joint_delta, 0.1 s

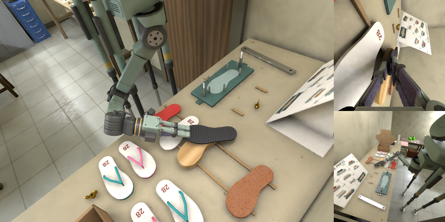R joints 116 43 -72 117 -71 79 -142, 604 -207 48, 67 67 -32, 22 23 95, 10. Torso joints 618. Base. Camera 917 -437 632, -57 33 -76, 66 74 -17

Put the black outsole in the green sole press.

R496507504502500500506490 B500500500
